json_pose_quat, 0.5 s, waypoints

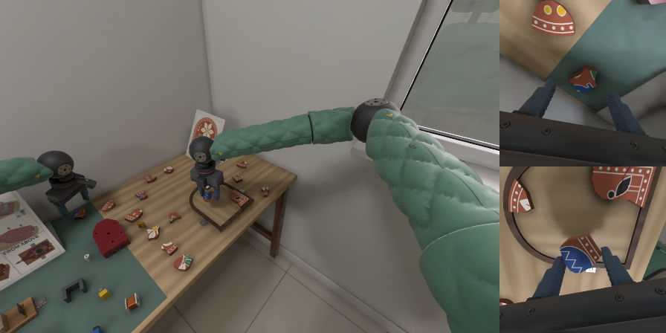R 732 44 845, 0 1 -100, -54 -84 -1, 55. L 787 548 818, 7 19 -98, -94 35 0, 77. Base. Camera 150 -10 1422, 78 -14 -61, -17 -99 1
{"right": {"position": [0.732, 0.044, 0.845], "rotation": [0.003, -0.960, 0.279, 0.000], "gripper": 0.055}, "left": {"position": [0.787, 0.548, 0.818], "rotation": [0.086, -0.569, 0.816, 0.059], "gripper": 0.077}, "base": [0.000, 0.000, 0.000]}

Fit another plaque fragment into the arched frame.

{"right": {"position": [0.712, -0.029, 0.831], "rotation": [0.001, -0.832, 0.555, 0.002], "gripper": 0.045}, "left": {"rotation": [0.086, -0.570, 0.815, 0.059]}, "base": [0.000, 0.000, -0.001]}
